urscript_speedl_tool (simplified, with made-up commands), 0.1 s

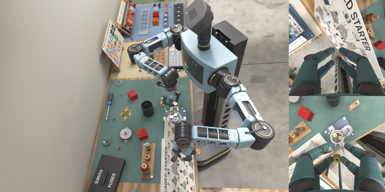R -13 1079 737, 0 100 0, 61 0 79, 34, tips 19 -25 131, 19 25 131, -19 15 130, -19 -16 130. L 22 1044 411, 0 100 1, -81 0 59, 9, tips 19 12 131, 19 -13 131, -19 -13 131, -19 13 131. Base. Camera 2124, -13 80 59, 99 16 0

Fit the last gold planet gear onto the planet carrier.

right: speedl(in_tool([-0.003, -0.003, 0.001, 0.00, 0.00, 0.00]), a=5)
right: rq_move(179)
right: set_thumb([0.000, 0.000, 0.000])
right: set_index([0.000, 0.000, 0.000])
right: set_middle([0.000, 0.000, 0.000])
right: set_ring([0.000, 0.000, 0.000])
left: speedl(in_tool([0.003, -0.003, 0.002, 0.00, 0.00, 0.00]), a=5)
left: rq_move(233)
left: set_thumb([0.000, 0.000, 0.000])
left: set_index([0.000, 0.000, 0.000])
left: set_middle([0.000, 0.000, 0.000])
left: set_ring([0.000, 0.000, 0.000])
set_base([0.001, 0.004, 0.01])
